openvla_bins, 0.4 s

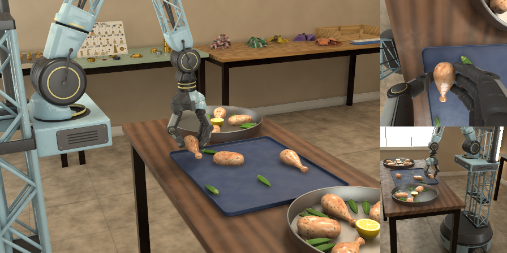R 2 47 1560, 6 94 32, 96 -14 24, 45, tips 0 -33 175, 30 29 177, 0 36 179, -30 28 177. Base. Camera 604, -3 -95 -31

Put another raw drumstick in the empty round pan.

142 102 139 130 182 145 51 128 128 128 128 128 128 128 128 128 128 128 128 128 128 128
